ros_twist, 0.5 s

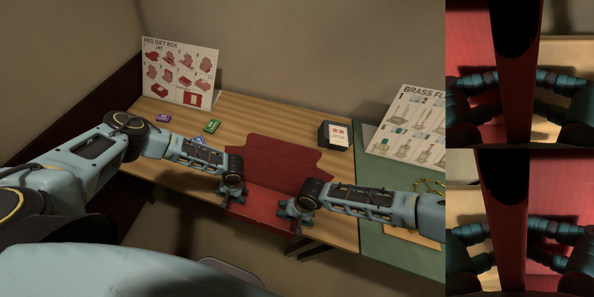R 395 -150 755, 0 -4 -100, -1 100 -4, 7, tips 19 -11 107, 19 11 106, -19 12 106, -19 -11 107. L 395 91 756, 0 0 -100, 1 100 0, 4, tips 19 10 107, 19 -10 106, -19 -10 106, -19 10 106. Base. Head 20 54. Camera 117 24 1473, 55 20 -81, 34 -94 0

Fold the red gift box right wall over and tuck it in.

right_twist: {linear: {x: 0.000, y: 0.000, z: -0.003}, angular: {x: 0.08, y: -0.01, z: 0.00}}
right_gripper: {position: 0.002}
right_thumb: {thumb_x: 0.000, thumb_y: 0.002, thumb_z: 0.002}
right_index: {index_x: 0.000, index_y: -0.003, index_z: 0.000}
right_middle: {middle_x: 0.000, middle_y: -0.003, middle_z: 0.000}
right_ring: {ring_x: 0.000, ring_y: 0.002, ring_z: -0.002}
left_twist: {linear: {x: 0.001, y: 0.000, z: 0.000}, angular: {x: 0.00, y: 0.00, z: 0.00}}
left_gripper: {position: 0.000}
left_thumb: {thumb_x: 0.000, thumb_y: 0.000, thumb_z: 0.000}
left_index: {index_x: 0.000, index_y: 0.000, index_z: 0.000}
left_middle: {middle_x: 0.000, middle_y: 0.000, middle_z: 0.000}
left_ring: {ring_x: 0.000, ring_y: 0.000, ring_z: 0.000}
cmd_vel: {linear: {x: 0.000, y: 0.000}, angular: {z: 0.000}}
head: {pan: 0.00, tilt: 0.00}
